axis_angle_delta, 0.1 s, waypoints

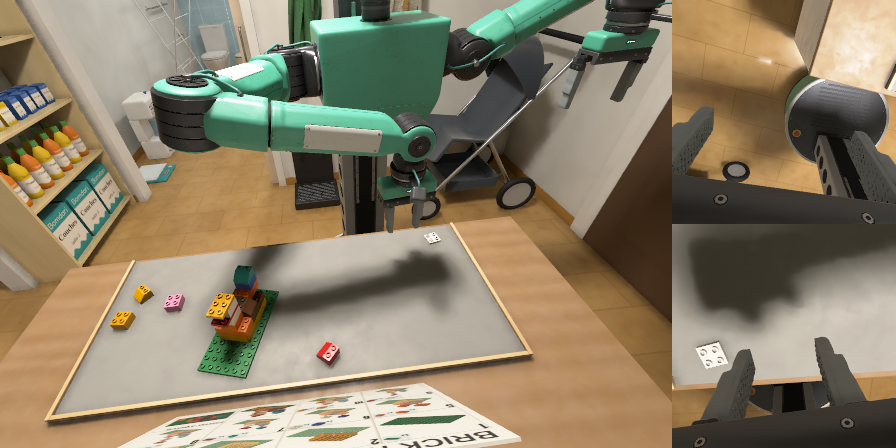R 456 -42 111, 0 0 -100, 3 -100 0, 50. L 398 370 320, 0 0 -100, 0 -100 0, 110. Base. Camera 954 -251 567, -76 9 -65, 17 98 -7

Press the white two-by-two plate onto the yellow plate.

right position: -2.0 5.3 -1.8; rotation: 0.10 -0.09 0.99 3.0
left position: 0.0 -0.1 0.0; rotation: 0.01 -1.00 0.02 0.1
base: 0.0 0.0 0.0
